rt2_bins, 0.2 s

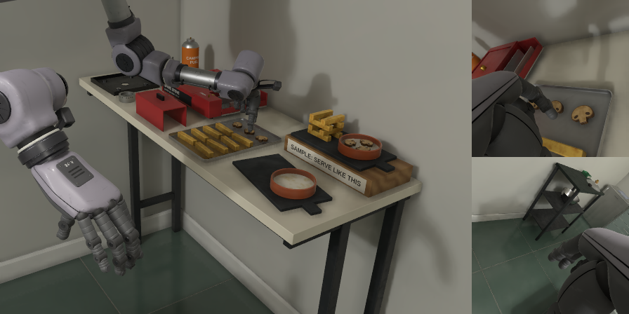R 491 -382 219, 0 0 -100, 100 0 0, 96, tips 15 -12 123, 26 105 124, 5 106 125, -16 106 122, -40 102 103. L 388 470 79, 0 0 -100, 33 -94 0, 35, tips 15 -12 125, 23 -80 126, 5 -44 75, -11 -40 66, -27 -38 60. Base. Camera 884 -860 652, -34 83 -44, 92 40 5

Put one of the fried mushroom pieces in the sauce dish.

0 128 128 128 128 128 128 0 128 128 128 128 128 128 128 128 128 128 128 128 128 128 128 99 163 119 127 127 167 195 128 124 128 128 133 127 128 128 126 128 128 127 128 128 127 128 128 128
